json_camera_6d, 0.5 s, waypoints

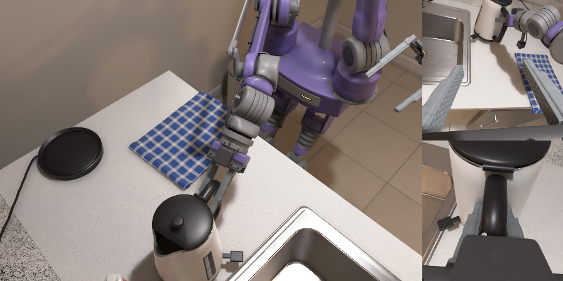R -13 141 799, -43 90 6, -84 -42 34, 24. L 358 -104 757, -77 62 14, -61 -78 14, 80. Camera 870, 0 -63 -78
{"right": {"position": [-0.013, 0.141, 0.799], "rotation": [-0.331, -0.097, -0.939, -0.841, -0.422, 0.340], "gripper": 0.024}, "left": {"position": [0.358, -0.104, 0.757], "rotation": [-0.197, -0.028, -0.980, -0.608, -0.781, 0.144], "gripper": 0.080}}

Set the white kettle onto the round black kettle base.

{"right": {"position": [-0.012, 0.127, 0.785], "rotation": [-0.317, -0.124, -0.940, -0.841, -0.421, 0.340], "gripper": 0.000}, "left": {"position": [0.359, -0.105, 0.758], "rotation": [-0.196, -0.028, -0.980, -0.608, -0.781, 0.144], "gripper": 0.080}}
